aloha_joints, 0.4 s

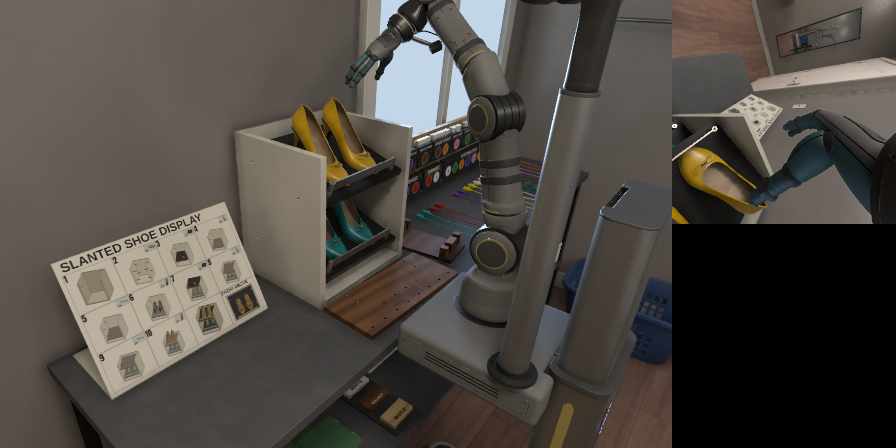R joints -4 7 -29 51 52 104 -104, 434 0 580, 53 0 -85, 0 100 0, 81, tips 13 -10 103, 20 89 104, 6 89 105. Torso joints 572. Base. Camera -243 882 773, 58 -68 -45, -75 -66 2
[-0.067, 0.120, -0.512, 0.895, 0.903, 1.812, -1.819, 1.00, 0.013, -0.010, 0.103, 0.020, 0.089, 0.104, 0.006, 0.089, 0.105, 0.572, 0.000, 0.000, 0.000]

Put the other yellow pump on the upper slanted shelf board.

[-0.054, 0.112, -0.514, 0.856, 0.917, 1.852, -1.791, 1.00, 0.013, -0.011, 0.104, 0.020, 0.089, 0.105, 0.006, 0.089, 0.105, 0.572, 0.000, 0.000, 0.000]
